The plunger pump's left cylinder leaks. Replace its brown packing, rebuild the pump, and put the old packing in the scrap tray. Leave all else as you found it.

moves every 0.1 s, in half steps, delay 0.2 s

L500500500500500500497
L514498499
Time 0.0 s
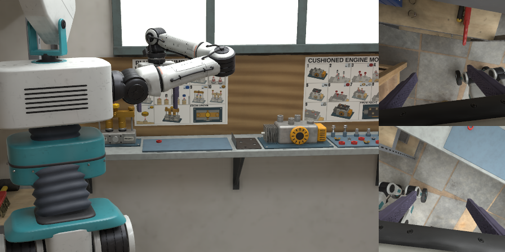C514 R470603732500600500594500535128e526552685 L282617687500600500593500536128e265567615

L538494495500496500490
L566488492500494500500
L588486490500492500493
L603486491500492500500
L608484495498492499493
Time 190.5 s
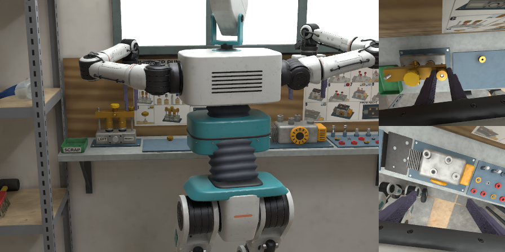C514 R619603784500600500598500519128e666553728 L437619804500600500600500506027e410564735

L500500500
hold
hold
hold
hold
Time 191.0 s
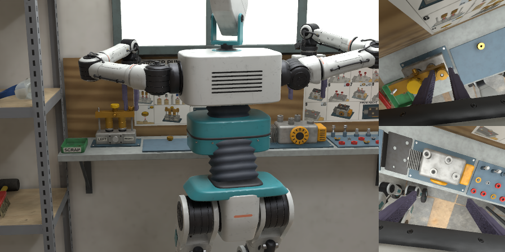C514 R619603784500600500598500519128e666553728 L437619804500600500598500483034e410564734

L500500500500454500500
L500500500500410500500
L500500500500394500500e500496500
L500500500500392500500
L500500500500392500500
L500500500498392499500
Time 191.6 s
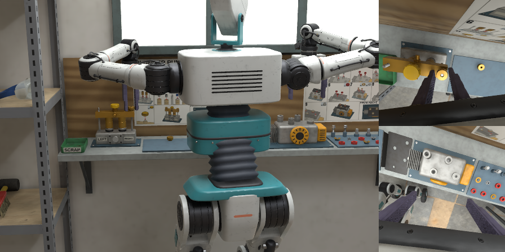C514 R619603784500600500598500519128e666553728 L437619804500600500590500545034e410564735

L500500500498392499500
L500500500500392500500e500492497
L500500500502392501500
L500498500500390500500
L500498500500390500500
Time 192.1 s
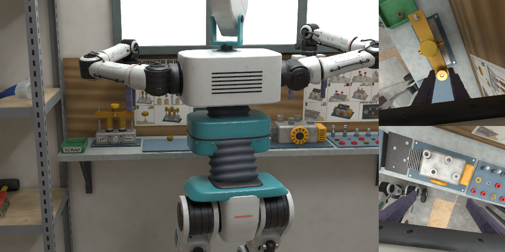C514 R619603784500600500598500519128e666553728 L437619804500600500509500600034e410563735

L500500500500398500488
L500500500500422500500
L500500500500458500500
L500500500500522500500
L500500500500578500500
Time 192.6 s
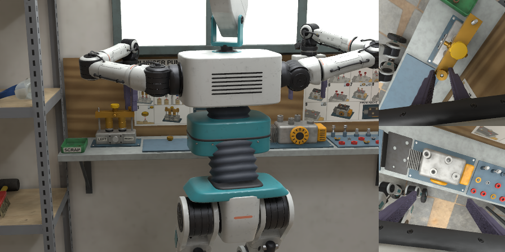C514 R619603784500600500598500519128e666553728 L437619804500600500433500574034e410563735

L500500500500604500500
L500500500500608500500
L500500500500608500494
L500500500500610500500e500494500
L500500500500610500500
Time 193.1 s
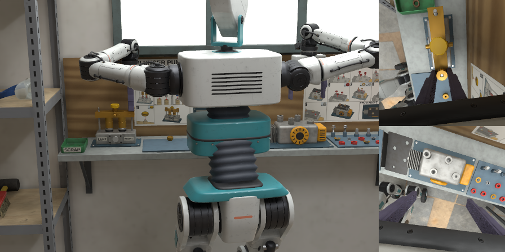C514 R619603784500600500598500519128e666553728 L437619804500600500499500600027e410564735

L501500498500608500500
L501500498500608500500
L501500498498608499500
L500500497498608499500
L500500497500604500510
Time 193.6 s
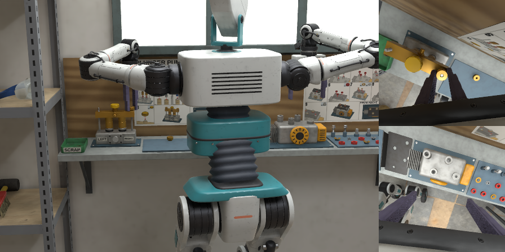C514 R619603784500600500598500519128e666553728 L437619804500600500585500553027e410563735

L500500497500578500507
L498500499500542500500
L498500499500478500500
L498500499500422500500
L500500500500396500500e500494500
